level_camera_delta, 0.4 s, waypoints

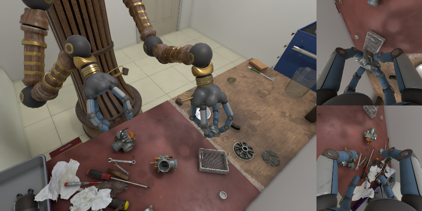R -140 521 399, 45 71 -54, -48 -32 -81, 106, tips 0 -63 179, 63 0 179, 0 63 179, -62 0 179. L 227 557 386, 26 82 -52, -80 48 35, 42, tips 0 30 175, 39 0 177, -1 -32 174, -28 -1 174. Camera 711, 2 74 67, 100 -3 0

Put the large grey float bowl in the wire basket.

R500501500500500500501t500500501i500500500m500500500r500500500 L528524443500500501485t500488494i464492480m507529484r521499488
